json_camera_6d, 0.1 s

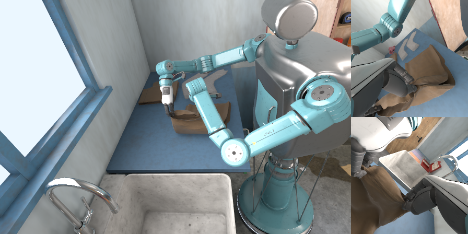R -17 -17 1020, 17 79 59, -14 61 -78, 0, tips 15 34 125, 22 48 125, 4 48 126. L 125 -26 1001, 17 78 61, 4 61 -79, 0, tips 14 -37 124, 21 -50 126, 5 -52 126. Base. Camera 1634, -17 -78 -61
{"right": {"position": [-0.017, -0.017, 1.020], "rotation": [0.977, -0.049, -0.210, -0.138, 0.607, -0.783], "gripper": 0.000, "thumb": [0.015, 0.034, 0.125], "index": [0.022, 0.048, 0.125], "middle": [0.004, 0.048, 0.126]}, "left": {"position": [0.125, -0.026, 1.001], "rotation": [0.985, -0.158, -0.072, 0.040, 0.609, -0.792], "gripper": 0.000, "thumb": [0.014, -0.037, 0.124], "index": [0.021, -0.050, 0.126], "middle": [0.005, -0.052, 0.126]}, "base": [0.000, 0.000, 0.000]}

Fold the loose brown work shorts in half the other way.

{"right": {"position": [-0.017, -0.018, 1.021], "rotation": [0.976, -0.050, -0.210, -0.139, 0.601, -0.787], "gripper": 0.000, "thumb": [0.021, 0.076, 0.103], "index": [0.017, 0.022, 0.110], "middle": [0.005, 0.034, 0.117]}, "left": {"position": [0.126, -0.027, 1.002], "rotation": [0.985, -0.158, -0.073, 0.038, 0.607, -0.794], "gripper": 0.000, "thumb": [0.021, -0.077, 0.103], "index": [0.018, -0.022, 0.109], "middle": [0.005, -0.037, 0.117]}, "base": [-0.008, -0.046, 0.000]}
